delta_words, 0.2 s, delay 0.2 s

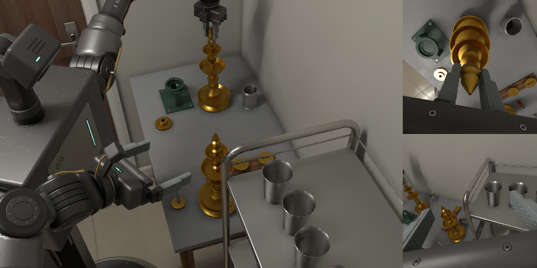R -104 679 547, 69 35 64, 69 -5 -72, 110. L -13 1010 1405, 0 100 0, 81 0 -59, 27. Base. Camera 2112, -4 74 67, 100 5 0

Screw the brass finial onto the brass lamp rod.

R right 0 L left 1 down 6 near 1 tipaway 0 close 27 B500500500
